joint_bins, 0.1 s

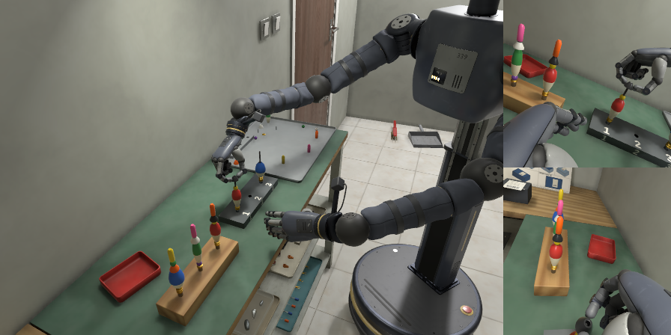R joints 57 19 -34 48 60 -57 0, 744 -171 140, -4 38 -93, 98 19 4, 9, tips 18 28 107, 18 60 108, 7 44 67, -10 41 60, -21 40 54. L joints 55 15 -57 40 121 -50 -19, 665 14 111, -30 -79 -54, -92 38 -4, 96, tips 15 12 123, 21 -106 124, 4 -106 125, -12 -107 122, -28 -104 102. Torso joints 804. Base. Camera 1077 660 755, -36 -76 -54, -89 46 -5

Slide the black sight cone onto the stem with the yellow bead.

127 127 128 125 129 130 125 17 128 128 128 128 128 128 128 128 128 128 128 128 128 128 128 128 128 128 128 128 128 128 255 128 128 128 128 128 128 128 128 128 128 128 128 128 128 128 128 128 128 128
